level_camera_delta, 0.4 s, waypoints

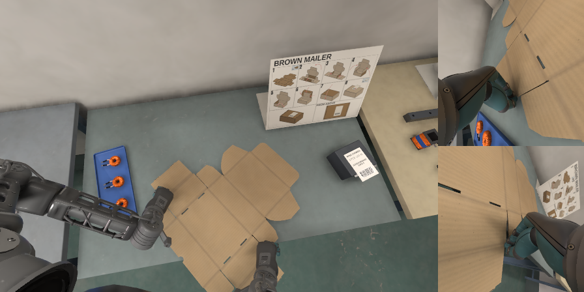R 181 847 -80, 45 89 -9, -1 10 99, 0, tips 13 37 124, 22 45 124, 4 48 125, -12 47 122. L -226 842 107, -44 89 14, -48 -10 -87, 0, tips 13 -38 124, 21 -47 124, 4 -49 125, -13 -51 122. Base. Head 26 69. Camera 1639, 0 93 36, 100 0 0

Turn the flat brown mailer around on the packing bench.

R461500471500489499500t500503499i501506501m500501500r500502500 L534500581500503500500t501497499i501496501m500500500r500500499 B500500500
